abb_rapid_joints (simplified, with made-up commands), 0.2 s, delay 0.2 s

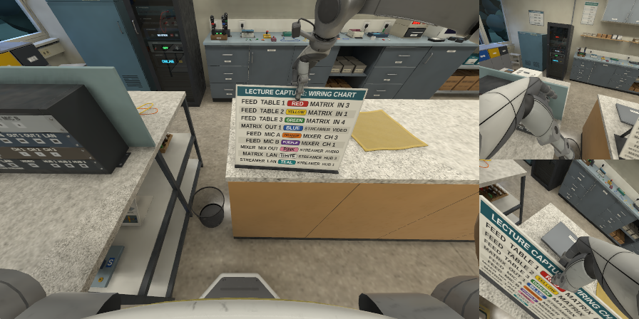R joints 103 62 -87 81 -81 77 -142, 658 -195 1152, -30 -1 -96, 95 4 -30, 0, tips 17 43 134, 23 58 136, 7 58 135, -11 56 132. L joints 118 125 -77 109 -68 75 -121, 417 422 1368, 32 -56 -77, -86 -50 0, 74, tips 9 10 133, 17 -112 134, 6 -47 80, -11 -43 72. Torso joints 714. Base. Head 0 48. Camera 134 1 1410, 67 0 -74, 0 -100 0
T_ROB_R: MoveAbsJ [103.2,62.1,-86.8,80.8,-81.0,77.1,-142.5], v10, fine, tool0;
T_ROB_R: g_MoveTo 0.0;
T_ROB_R: Set_thumb [17.2,42.6,134.2];
T_ROB_R: Set_index [22.8,58.4,135.6];
T_ROB_R: Set_middle [6.9,57.6,135.4];
T_ROB_R: Set_ring [-11.4,55.5,132.1];
T_ROB_L: MoveAbsJ [118.0,124.9,-77.4,109.1,-67.6,75.1,-121.0], v10, fine, tool0;
T_ROB_L: g_MoveTo 73.6;
T_ROB_L: Set_thumb [8.7,10.1,133.0];
T_ROB_L: Set_index [16.8,-112.1,134.2];
T_ROB_L: Set_middle [6.4,-47.3,80.2];
T_ROB_L: Set_ring [-10.9,-43.2,71.7];
Set_torso [713.6];
Set_base [0.0,0.0,0.0];
Set_head [0.1,47.9];

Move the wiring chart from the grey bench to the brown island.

T_ROB_R: MoveAbsJ [102.5,60.4,-86.9,77.6,-81.3,76.6,-143.9], v80, fine, tool0;
T_ROB_R: Set_thumb [14.1,74.2,119.4];
T_ROB_R: Set_index [20.8,36.8,125.4];
T_ROB_R: Set_middle [6.3,52.0,132.5];
T_ROB_R: Set_ring [-11.1,49.6,129.1];
T_ROB_L: MoveAbsJ [118.0,125.0,-77.4,109.1,-67.5,75.1,-121.1], v10, fine, tool0;
T_ROB_L: g_MoveTo 73.8;
T_ROB_L: Set_thumb [8.8,10.0,133.1];
T_ROB_L: Set_index [17.0,-112.4,134.8];
T_ROB_L: Set_ring [-11.0,-43.2,71.6];
Set_base [0.2,-0.1,0.0];
Set_head [0.1,47.7];
